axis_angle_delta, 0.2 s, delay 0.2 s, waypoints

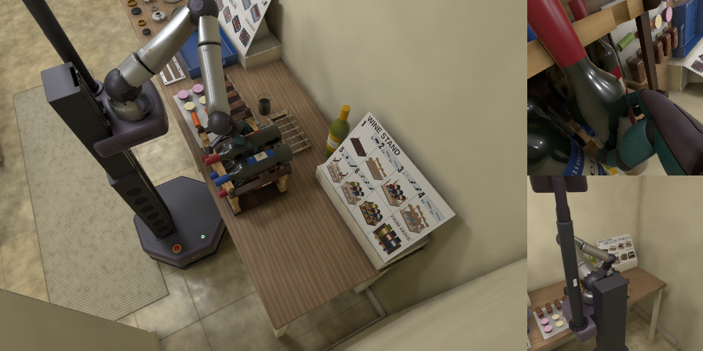R 396 -243 183, 57 -38 -73, 0 88 -47, 64, tips 15 9 125, 21 86 125, 4 90 125, -12 90 122, -28 84 110. Base. Camera 133 -928 1255, 20 44 -87, 90 -44 -2

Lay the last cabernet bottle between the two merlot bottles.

position: 0.0 0.1 -1.1; rotation: -0.37 -0.93 -0.04 0.3; gripper: 6.2; thumb: 0.0 -0.1 0.0; index: 0.0 0.1 0.0; middle: 0.0 0.1 0.0; ring: 0.0 0.1 0.0; little: 0.0 0.0 0.0
base: 0.0 -0.1 0.0
